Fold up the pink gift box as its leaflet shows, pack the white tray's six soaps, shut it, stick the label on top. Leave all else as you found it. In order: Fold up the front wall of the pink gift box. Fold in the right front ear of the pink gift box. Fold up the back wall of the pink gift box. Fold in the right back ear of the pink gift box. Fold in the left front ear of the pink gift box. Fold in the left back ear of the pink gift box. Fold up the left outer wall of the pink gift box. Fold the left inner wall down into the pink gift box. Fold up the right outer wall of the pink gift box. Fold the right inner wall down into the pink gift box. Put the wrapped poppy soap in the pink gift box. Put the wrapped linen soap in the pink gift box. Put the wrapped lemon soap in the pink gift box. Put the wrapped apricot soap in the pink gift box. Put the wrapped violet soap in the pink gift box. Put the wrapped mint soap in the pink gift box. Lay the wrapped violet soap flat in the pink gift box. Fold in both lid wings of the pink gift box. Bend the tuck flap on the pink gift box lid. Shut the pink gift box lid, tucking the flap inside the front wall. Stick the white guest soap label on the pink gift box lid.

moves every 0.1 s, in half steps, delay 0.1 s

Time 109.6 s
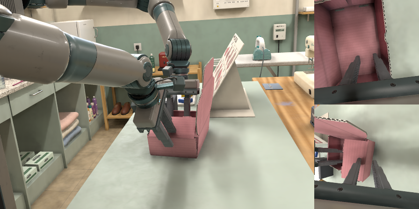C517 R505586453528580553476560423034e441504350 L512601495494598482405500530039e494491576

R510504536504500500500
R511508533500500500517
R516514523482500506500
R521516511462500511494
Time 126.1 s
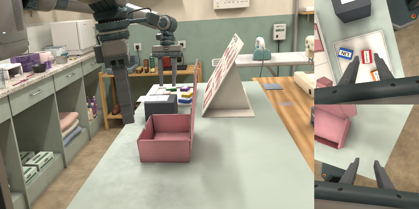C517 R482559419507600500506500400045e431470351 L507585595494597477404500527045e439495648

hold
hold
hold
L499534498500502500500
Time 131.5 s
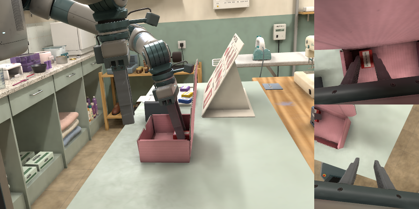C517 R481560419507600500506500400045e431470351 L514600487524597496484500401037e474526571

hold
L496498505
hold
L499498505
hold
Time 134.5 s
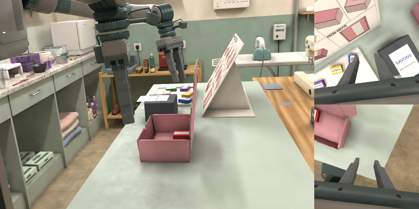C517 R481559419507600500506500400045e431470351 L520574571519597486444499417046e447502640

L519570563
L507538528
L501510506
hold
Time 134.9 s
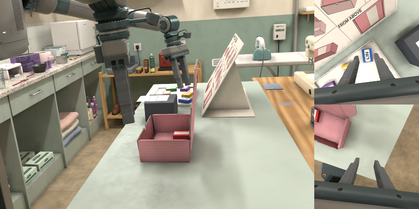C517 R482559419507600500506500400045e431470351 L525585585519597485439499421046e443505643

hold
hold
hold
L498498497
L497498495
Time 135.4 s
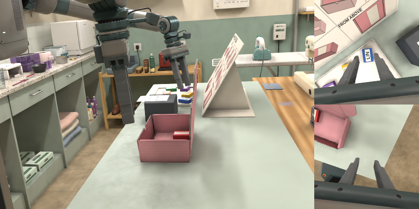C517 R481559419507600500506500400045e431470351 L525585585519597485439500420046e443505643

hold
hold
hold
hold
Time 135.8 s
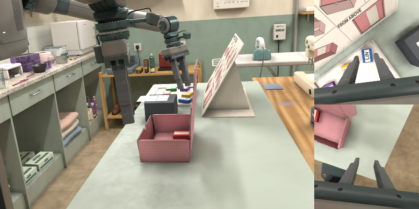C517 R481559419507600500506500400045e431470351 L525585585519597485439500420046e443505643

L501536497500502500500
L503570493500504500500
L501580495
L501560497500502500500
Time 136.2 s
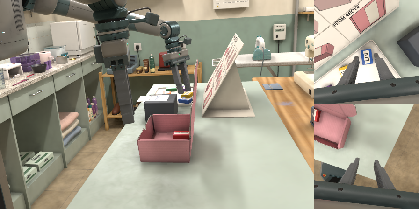C517 R481559419507600500506500400045e431470351 L525592584519597485438500421046e443507641

L500538500
L497526499
L498514501
hold
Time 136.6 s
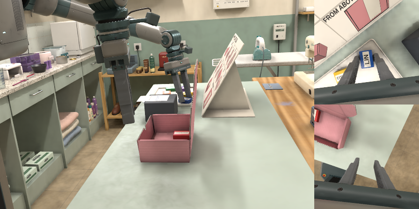C517 R481559419507600500506500400045e431470351 L526600584518597485438500422046e444512639

hold
hold
L497498499500500500480
hold
hold
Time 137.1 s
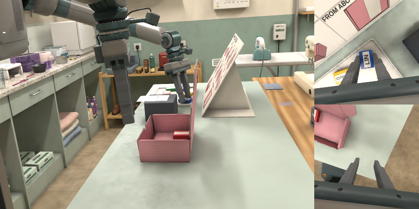C517 R481559419507600500506500400045e431470351 L526600584518597485438500422037e444512639

hold
L498490501
L498474501
L498446501
L499418498e504460511
L497418499
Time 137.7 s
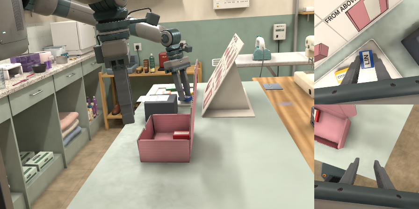C517 R482559419507600500506500400045e431470351 L526595584519597485438500422037e444509641

L497444499
hold
hold
hold
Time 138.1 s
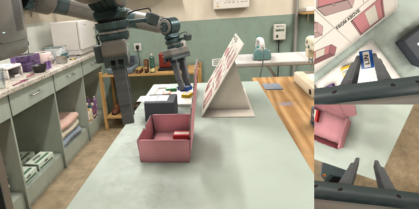C517 R481559419507600500506500400045e431470351 L526586584518597485438500422037e444505642

hold
L488452472500494500500
L478414439500488500500
L462410397500482500500
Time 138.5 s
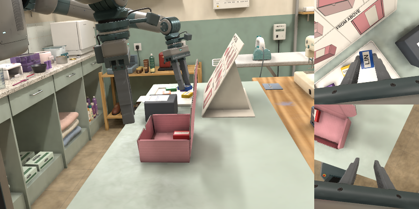C517 R482559419507600500506500400045e431470351 L525585583518597485439499421037e444505642

L449442363501478502500
L441472342501476502500e564508436
L440486333501474502500
L442492332498474501500
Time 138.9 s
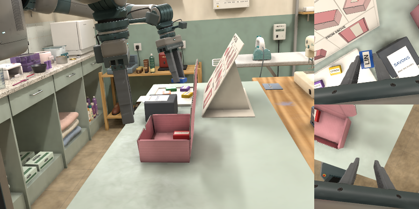C517 R481559419507600500506500400045e431470351 L518573562520597488449500414037e451503636

L446494332498474501500
L457496330498476501500
L470498329500476500500e580528352
L485502327500476500500e575524337
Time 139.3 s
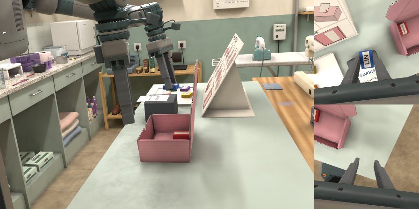C517 R481559419507600500506500400045e431470351 L509572533521597491463500407037e464508618

L498504324499474498500e564522327
L505506325499476498500e551520320
L509510327499478498500e537518320
L511528335498486497500e521522329
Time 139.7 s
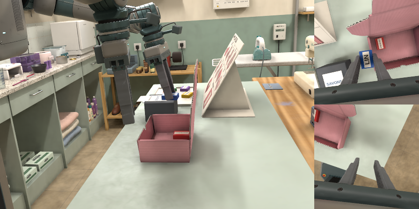C517 R482560419507600500506500400045e431470351 L508573502522597495478500403037e476512588

L513552350e504530346
L514584399e489544392
L511606449e480554440
L509602488
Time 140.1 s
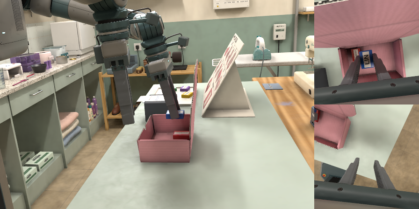C517 R481560419507600500506500400045e431470351 L510581475523597497484501401037e478516561

L505582504
L501556506
L498540504
L497522502500500500500
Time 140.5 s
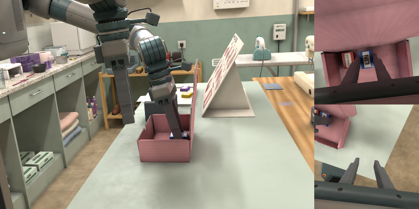C517 R481559419507600500506500400045e431470351 L512598473524597496484500401037e474525558

L498510501
L499500503
hold
hold
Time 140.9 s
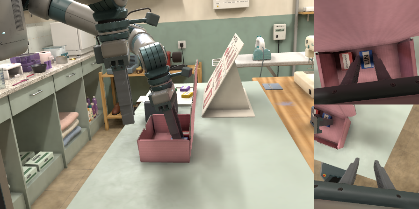C517 R481560419507600500506500400045e431470351 L512600473523597496484500401037e474526558

hold
hold
L498496504
hold
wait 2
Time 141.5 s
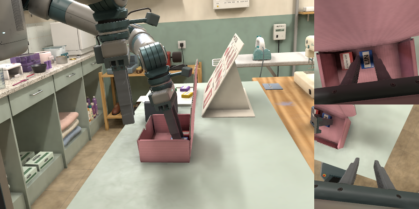C517 R481560419507600500506500400045e431470351 L512600474523597496484500401037e474526558

hold
L499498503500500500514
L499498503500500500509
hold
hold
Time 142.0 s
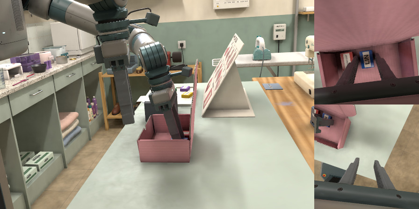C517 R481560419507600500506500400045e431470351 L512600474523597496484500401046e474526559

L497480502
L495446503
L491404512e521452516
L484372528e527434533
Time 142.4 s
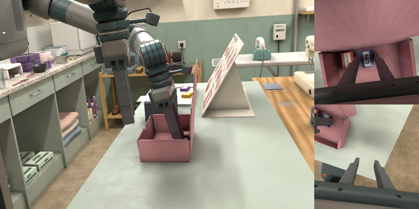C517 R482560419507600500506500400045e431470351 L512597474523597496484500401046e475524559

L481372565501492502500
L480402612500478504500
L483440652499464505500
L486470671499454505500e480496638
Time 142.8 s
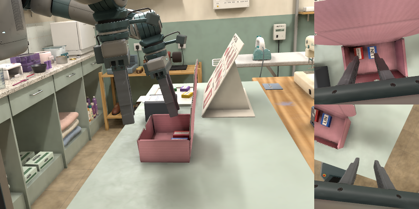C517 R481560419507600500506500400045e431470351 L509575486523597497491499400046e478514575

L488486679500450507500e470498637
L491490680501448506500e463496634
L498494680501448506500e454496630
L507496680502448503500e449492626
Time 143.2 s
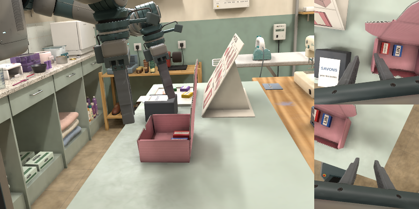C517 R482559419507600500506500400045e431470351 L508572512521598502516498401046e474514594

L520500679502448503500
L531502677504448502500
L541502674503448501500
L547502672504448500500
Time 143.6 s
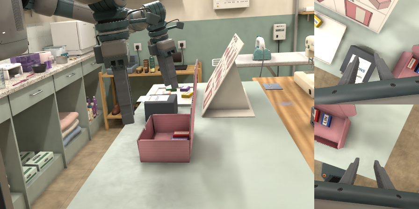C517 R481560419507600500506500400045e430470350 L511572543517598508546500411046e464513615

L548502671503448498500e457480568
L547502670503448498500e460480559
L547502670504448495500e463480552
L547506670504448495500e467484543
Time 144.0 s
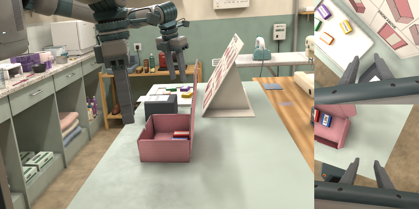C517 R481559419507600500506500400045e431470350 L519573573514598515571501430046e456510628

L544530656504456495500
L537568629504470495500
L523580589503484498500
L512556547503494498500
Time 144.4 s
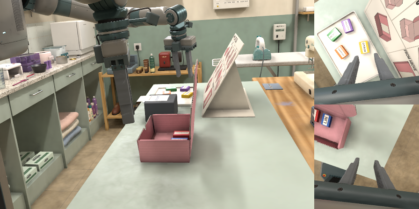C517 R481559419507600500506500400045e431470351 L527578600510597520587500452046e450509635

L503522517
hold
hold
hold
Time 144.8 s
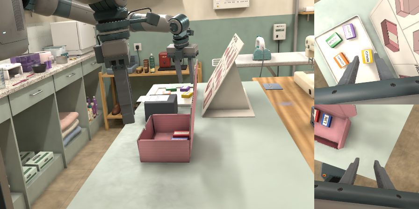C517 R481559419507600500506500400045e431470351 L529585606511597521589501454046e449511635

hold
hold
L498500497
hold
hold
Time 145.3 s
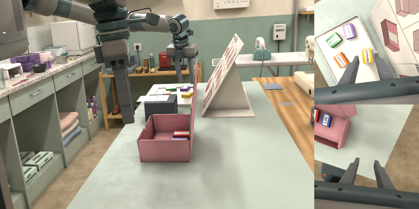C517 R482559419507600500506500400045e431470351 L529585606511597522589500454046e449511635

hold
hold
L499536503
L501568506499498498500
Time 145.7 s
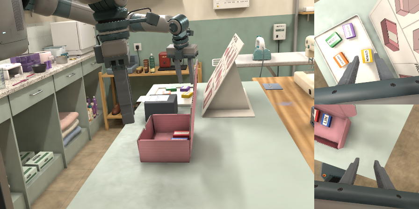C517 R481559419507600500506500400045e431470351 L529585606511597522589500454046e449511635

L500578504
L500558504
L498538501
L498526501
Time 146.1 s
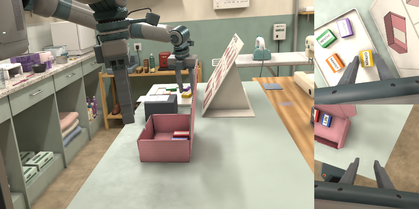C517 R482559419507600500506500400045e431470351 L530598606511597521589500455046e448517632

L497514499
hold
hold
hold
L497500499500500500480
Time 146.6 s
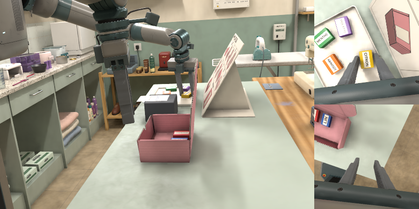C517 R481559419507600500506500400045e431470351 L530600606511597521589500455046e448518632

hold
hold
hold
L498490501
L498476501e507486500
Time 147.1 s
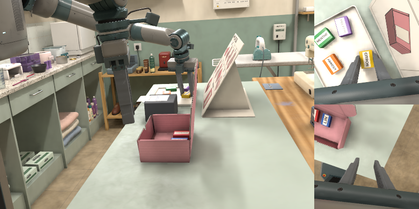C517 R481559419507600500506500400045e431470351 L529600606511597521589500455037e448518632

L498448501e509472507
L497418499
L497416499
L498442501
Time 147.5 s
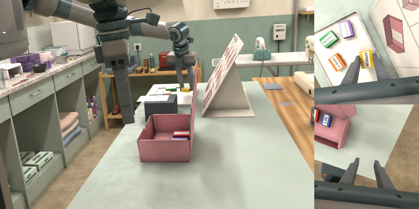C517 R482559419507600500506500400045e431470351 L530591606512597521589499455037e448515634

L498476501
hold
hold
hold
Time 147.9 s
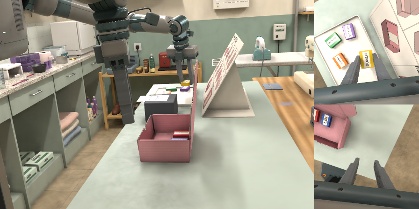C517 R481559419507600500506500400045e431470351 L530586606511597521589500455037e449512635

L489452469498512501500
L478412436499524503500
L465410390498538504500
L453444355496546505500e531486474
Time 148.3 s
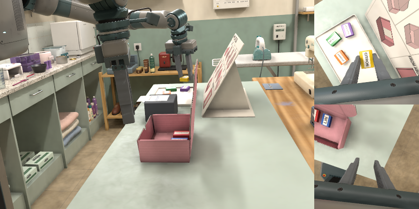C517 R482559419507600500506500400045e431470351 L528577600513597520585500447037e449510636

L447476333496550505500
L445488326496550505500
L444494324498552504500
L444494324497552502500
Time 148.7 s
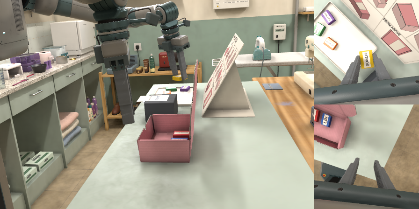C517 R481560419507600500506500400045e431470351 L519573572515598514566500425037e454509630

L445496326498552501500e555518416
L447496325498552501500e558514405
L456496324497552499500e559512392
L466498322497552499500e558512382
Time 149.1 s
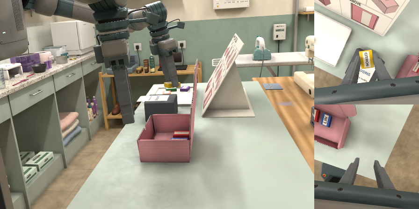C517 R481559419507600500506500400045e431470351 L509572537519598507535500406037e466513611

L478500322498552497500e554510372
L489502321500552496500e551506363
L495502319499550494500e543504358
L499502319499550494500e536498353
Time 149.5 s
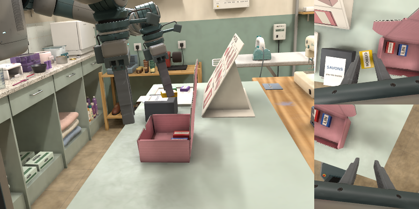C517 R482560419507600500506500400045e431470351 L507573506522598501505500400037e475514588

L502502320500540496500e527496346
L503506321500528496500e516500339
L505524329498516497500e503508337
L509548343e490516346
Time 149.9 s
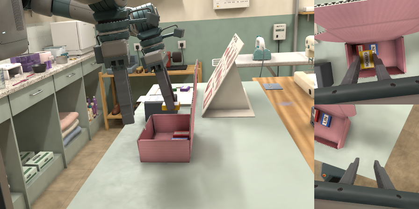C517 R481560419507600500506500400045e431470351 L508574478523597497486501401037e479513567

L510582392
L510606443
L508604486
L505584501
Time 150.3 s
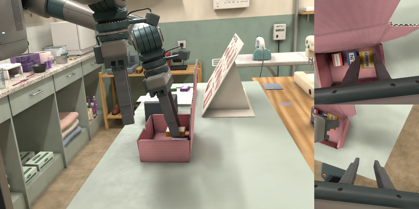C517 R481560418507600500506500400045e431470351 L509588459523597497484500401037e476518546

L503558505
L499540503
L498522504
hold
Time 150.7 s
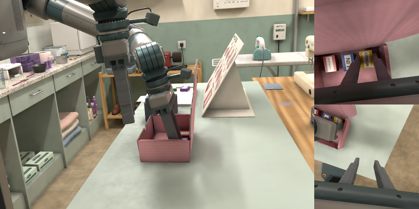C517 R481560419507600500506500400045e431470351 L510599459524597496484500401037e473525545

L499500503
hold
hold
L497498502
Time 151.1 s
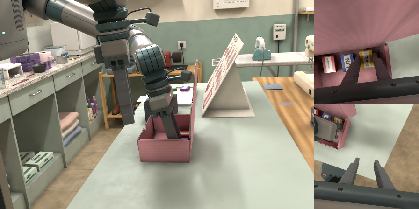C517 R481560419507600500506500400045e431470351 L510600460524597496484500401037e473526545

hold
L497498502500500500514
L499498503500500500509
hold
hold
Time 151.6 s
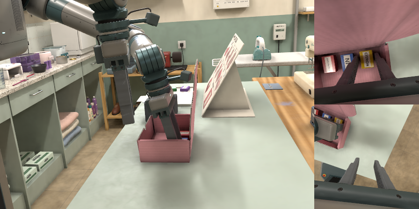C517 R481560419507600500506500400045e431470351 L510600460524597496484500401046e473526545

L497478502
L494446501e514470501
L489404513e525450515
L484370533e532436534
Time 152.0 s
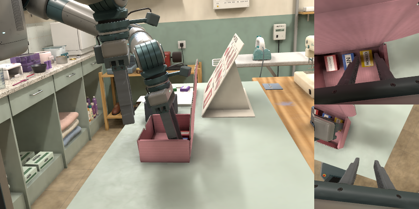C517 R482560419507600500506500400045e431470351 L509592460524597496484500401046e475522546

L483370573501506502500
L486402620502518503500
L491442661505532504500
L492472682504542507500e495474682
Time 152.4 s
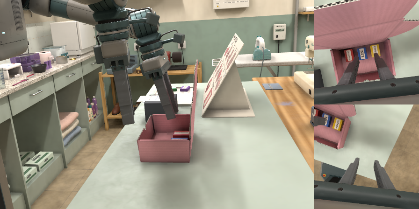C517 R481560419507600501506500400045e431470351 L507575473523597495478500402046e479514557

L493486688504550507500e480474689
L493492688504552507500e464472686
L492494686503554505500e450472681
L494494685503554505500e437470675
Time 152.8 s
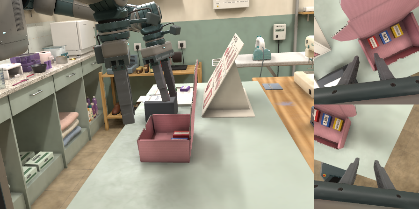C517 R482560419507600500506500400045e431470351 L507572505518598491451501413046e476510590

L494496685502554503500e424470666
L495498687500554504500e414470656
L495500687499552503500e405470645
L497502686498552501500e402470628
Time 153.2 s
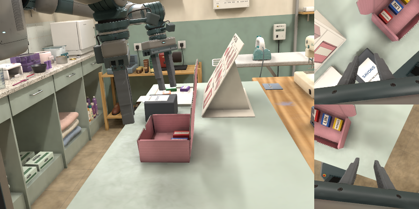C517 R481560419507600500506500400045e430470350 L506572537513598486425500434046e464505620

L497502683498554501500
L497502683498554501500
L497502683497554499500
L497502683496554498500
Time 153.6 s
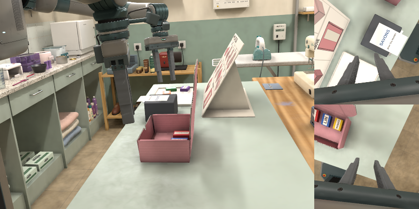C517 R481559419507600500506500400045e431470351 L506573569506598481408499461046e446499641

L500504684495554496500
L499506682495554496500
L498530669496544498500e452494529
L498566641496530498500e473508514
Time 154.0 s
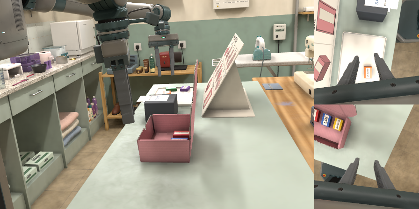C517 R481559419507600500506500400045e431470351 L506574601501597476400499492046e431496653

L498578599499516498500
L497556553
hold
L497504502
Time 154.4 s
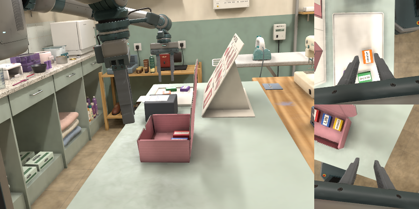C517 R482559419507600500506500400045e431470351 L506585617499597475400500502046e427498655

hold
hold
hold
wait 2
L499496498
